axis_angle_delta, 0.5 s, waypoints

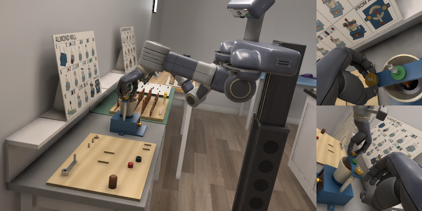R 472 -283 216, 22 48 -85, 31 79 53, 20, tips 15 30 124, 21 64 125, 4 64 125, -12 65 122, -28 67 109. L 513 -63 178, 0 1 -100, -97 -26 0, 19, tips 15 -31 124, 24 -65 125, 6 -64 125, -10 -41 58, -22 -41 52. Base. Camera 272 1210 549, 7 -95 -29, -99 -11 13

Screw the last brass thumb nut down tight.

right position: -0.1 0.0 0.0; rotation: -0.87 0.18 -0.45 0.3; gripper: 2.0; thumb: 0.0 -0.1 0.0; index: 0.0 0.0 0.0; middle: 0.0 0.0 0.0; ring: 0.0 0.0 0.0; little: 0.0 0.1 0.0
left position: -0.8 -0.3 -0.1; rotation: -0.01 0.01 -1.00 15.7; gripper: 0.4; thumb: 0.2 -2.6 -1.0; index: -0.3 1.7 -0.6; middle: 0.0 1.4 -0.6; ring: -0.1 -0.2 -0.2; little: 0.0 0.0 -0.1
base: 0.0 0.0 -0.1
